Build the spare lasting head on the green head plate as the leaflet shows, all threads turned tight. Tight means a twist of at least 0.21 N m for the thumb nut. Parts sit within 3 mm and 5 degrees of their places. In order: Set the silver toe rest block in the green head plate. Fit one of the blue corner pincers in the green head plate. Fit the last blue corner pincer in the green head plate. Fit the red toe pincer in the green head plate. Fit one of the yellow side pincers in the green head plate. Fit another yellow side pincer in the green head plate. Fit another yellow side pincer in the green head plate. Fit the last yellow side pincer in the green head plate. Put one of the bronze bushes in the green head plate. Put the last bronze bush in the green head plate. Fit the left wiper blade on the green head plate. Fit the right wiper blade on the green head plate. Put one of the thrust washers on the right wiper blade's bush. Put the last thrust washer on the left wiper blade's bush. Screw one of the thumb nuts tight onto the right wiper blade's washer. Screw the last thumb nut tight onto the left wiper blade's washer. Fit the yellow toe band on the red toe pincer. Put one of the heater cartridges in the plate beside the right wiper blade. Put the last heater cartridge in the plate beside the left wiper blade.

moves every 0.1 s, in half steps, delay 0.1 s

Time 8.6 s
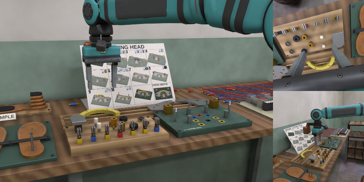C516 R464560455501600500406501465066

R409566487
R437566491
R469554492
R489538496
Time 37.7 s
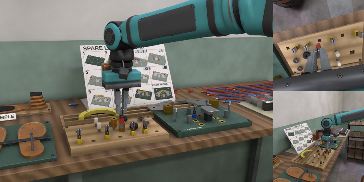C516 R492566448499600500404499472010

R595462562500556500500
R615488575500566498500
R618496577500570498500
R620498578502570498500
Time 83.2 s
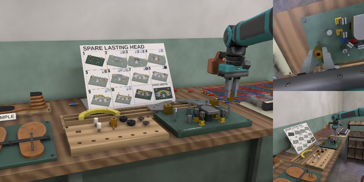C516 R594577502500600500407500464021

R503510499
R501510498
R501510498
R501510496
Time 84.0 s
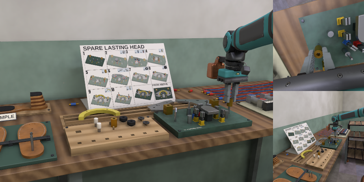C516 R594582502500600500407500464021

R501510498
R501510498
R501510498
R501510498
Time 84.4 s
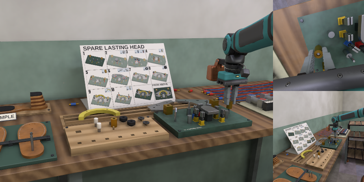C516 R594584502500600500407500464021

R501510498
R501510498
R503510499
R503510497
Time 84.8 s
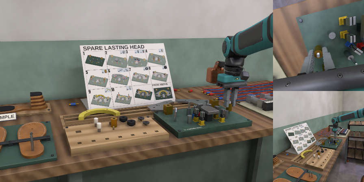C516 R594586502500600500407500464021

R501510496
R501510498
R501510498
R501508498
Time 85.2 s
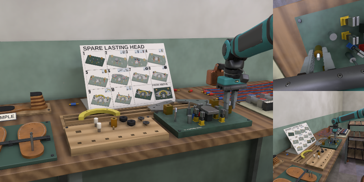C516 R594589502500600500407500464021

R501504498
hold
hold
R501500498499500502511
hold
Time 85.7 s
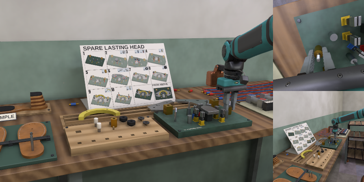C516 R594589502500600499407500464031

hold
hold
R503486497
R503470497
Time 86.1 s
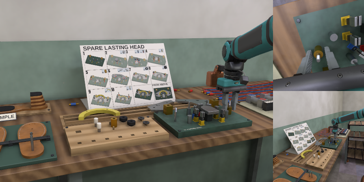C516 R594589502500600499407499464032

R495446496
R482422491
R451422483
R412446468
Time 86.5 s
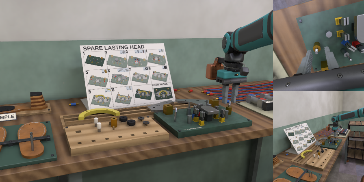C516 R588576500500600499407499464032

R379474459500500500504
R364492453
R362496452
R362496452
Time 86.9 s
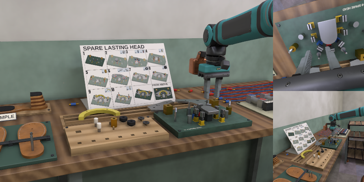C516 R567575494500600499407500464036

R362498452
R360498452
R360498452
R360498452
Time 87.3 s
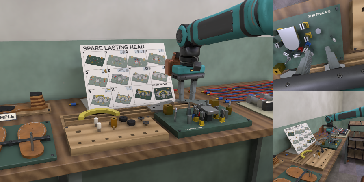C516 R538575484501600499407500464036

R362498452
R362498452
R362496452
R360498452
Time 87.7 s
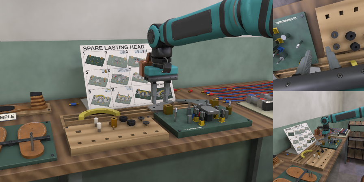C516 R512575475500600500407500464036

R361498454
R367498455501502503500
R384500461
R403506467
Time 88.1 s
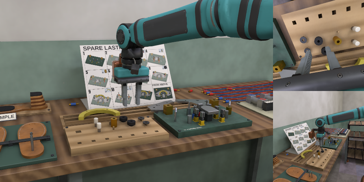C516 R489575468500600500407500464036

R432512476
R461520485
R486520492
hold
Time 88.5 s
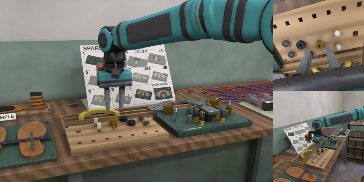C516 R481578466500600500407500464036

hold
hold
R501510498
R501522498
R501536498
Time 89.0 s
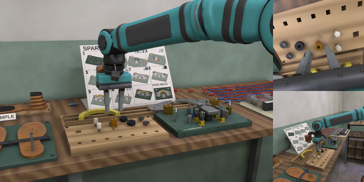C516 R481581465499600500407499464036

R501540498
R501536496
R501526496
R501512496
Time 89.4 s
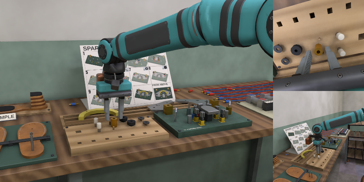C516 R481588465499600500407499464036

R503504499500500500464
hold
hold
hold
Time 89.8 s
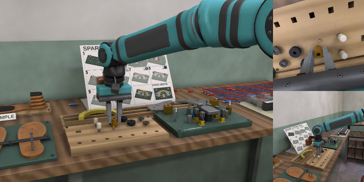C516 R481589466500600500407499464021

R501494496
R501482496
R501466498
R501446498
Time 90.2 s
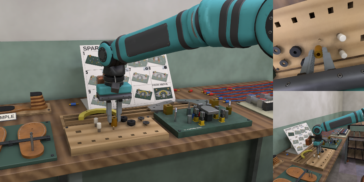C516 R481586465499600500407499464021

R506430500
R538424508
R575432518
R611456528
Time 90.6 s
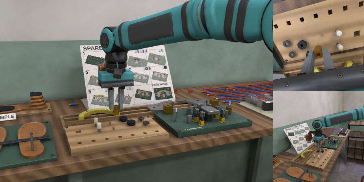C516 R490573468499600500407499464021

R632478531
R641492534
R641494534
R637494533
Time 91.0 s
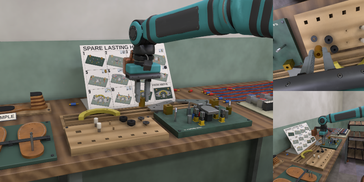C516 R512572474499600500407499464021

R629496532
R612496528
R590498522
R559506514
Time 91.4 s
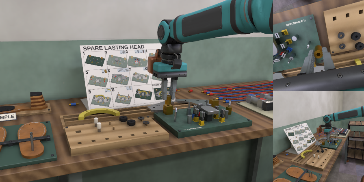C516 R534571479499600500407499464021

R534514506
R515512501
hold
R501498498
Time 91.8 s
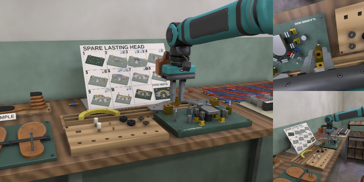C516 R537574480500600500407499464021

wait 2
R501500498
R501504498
R501508498
R501510498
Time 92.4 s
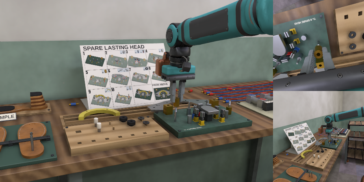C516 R537575480500600500407499464021

R501510498
R501510498
R501508496
R501510496
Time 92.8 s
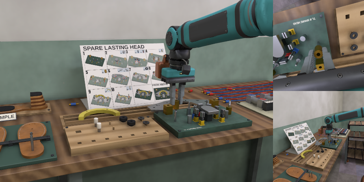C516 R537577480500600500407499464021

R503510497
R503510499
R503510499
R501510498
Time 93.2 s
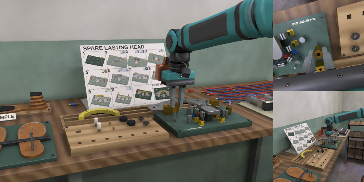C516 R537579480499600500407499464021

R501510498
R501508498
R501508498
R501510498
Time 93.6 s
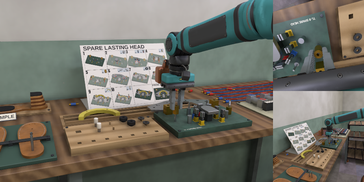C516 R537582480500600500407499464021

R501510498
R501510496
R501510496
R501510496
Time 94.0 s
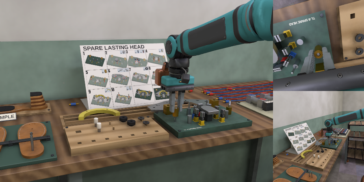C516 R537584480500600500407499464021

R501510498
R503508499
R503508499
R503508499
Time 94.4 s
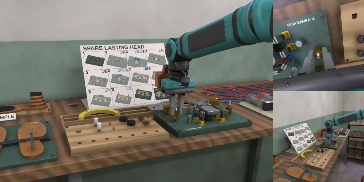C516 R537587480500600500407499464021

R501510498
R501510498
R501508496
hold
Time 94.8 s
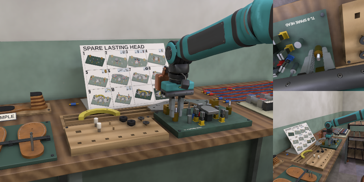C516 R537589480500600500407499464021

hold
hold
R501500498500500500511
hold
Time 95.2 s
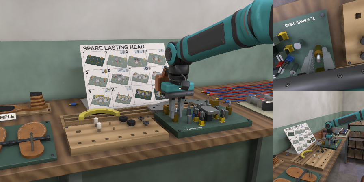C516 R537589480500600500407500464024

hold
R501496498
R501492498
R501480498
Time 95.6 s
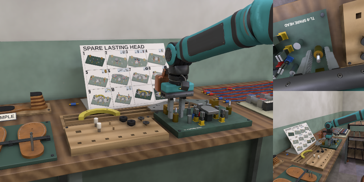C516 R537590480500600500407500464032

R502460501
R498434510500510500500
R496418526500524500500
R488432557500552500500
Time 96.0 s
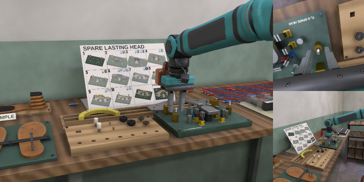C516 R536578484500600500404500474032

R481460586500580500540
R476486609500598500540
R476496615500602498540
R478500611500598498537
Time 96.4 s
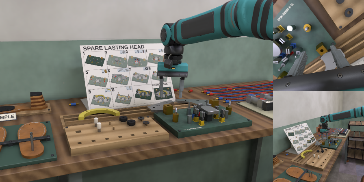C516 R532575501500600500403500526080

R479506601502590499500
R483522580502574499500
R488538557500554500500
R495540529500530500500
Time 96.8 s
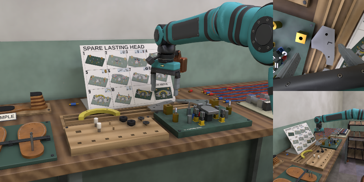C516 R529579517500600500427501569098

R500532511
R500516500
hold
R501500499
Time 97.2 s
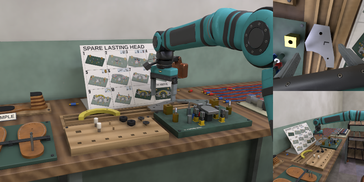C516 R529583519500600500431500572098

hold
hold
R501510499
R501522499
R501536499
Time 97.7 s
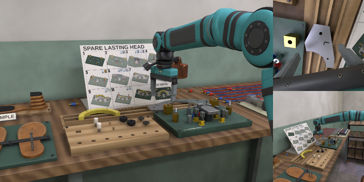C516 R529585519500600500431500572098

R501540499
R501536496
R501526496
R500512497
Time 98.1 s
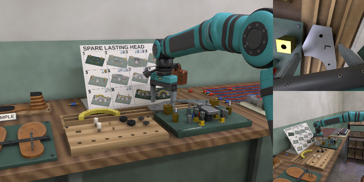C516 R529593519500600500431500572098

R501504499501500501460
R501498499501500501460
R503496497500500500460
R501496499500500500490
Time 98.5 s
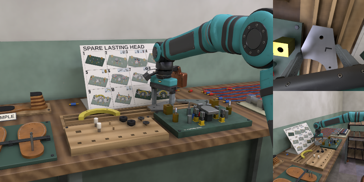C516 R529593518500600500431500572084

R501494499500500500490
R501484499500500500490
R501468499
R500446497
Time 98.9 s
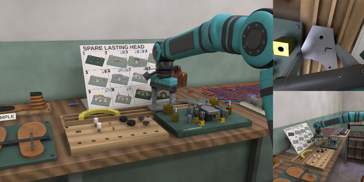C516 R529591519500600500431501572084

R504430493
R514416474
R527414448
R543434414
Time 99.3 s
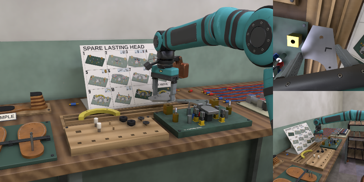C516 R532577513500600500431500572084

R554464391
R560486383
R556492390
R547494404
